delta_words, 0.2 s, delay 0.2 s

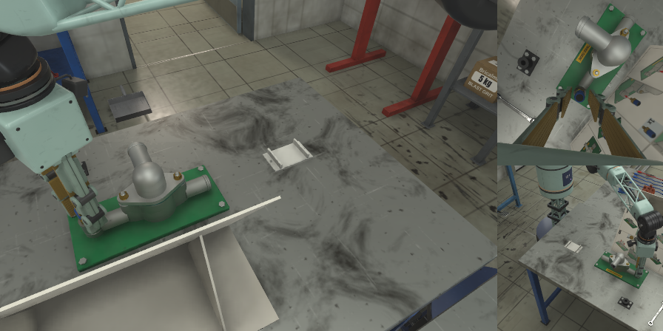R -272 461 325, -1 100 0, 81 1 -59, 45. Camera 538, 1 73 68, 100 -2 0

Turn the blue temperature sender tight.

R up 6 tipaway 0
